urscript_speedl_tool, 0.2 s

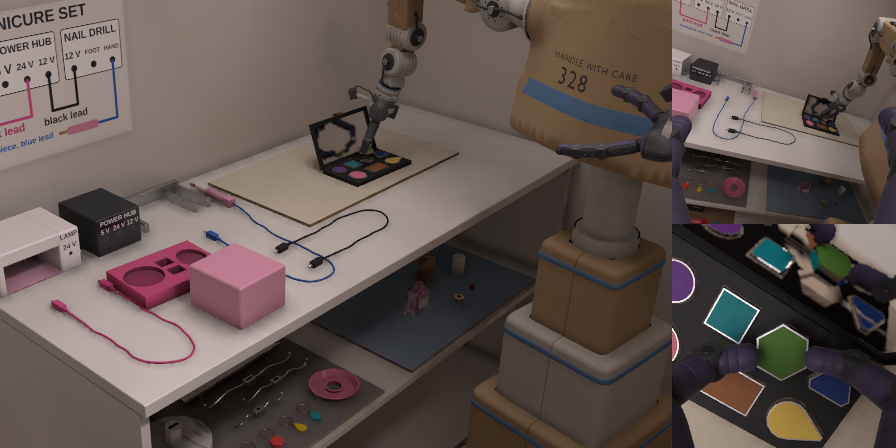R 96 799 2024, -29 96 6, 22 0 98, 27, tips 0 -23 130, 0 20 131. L 387 423 1210, -70 7 71, 64 -38 66, 126, tips 0 75 146, 0 -74 147. Base. Camera 845, 1 45 90, 100 -3 0

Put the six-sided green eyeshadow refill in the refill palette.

speedl(in_tool([-0.012, 0.001, 0.031, 0.00, 0.00, 0.00]), a=5) # right
rq_move(230) # right
set_thumb([0.000, 0.000, 0.000]) # right
set_index([0.000, -0.005, -0.005]) # right
speedl(in_tool([0.000, 0.000, 0.000, 0.00, 0.00, 0.00]), a=5) # left
rq_move(0) # left
set_thumb([0.000, 0.000, 0.000]) # left
set_index([0.000, 0.000, 0.000]) # left
set_base([0.000, 0.000, 0.00])
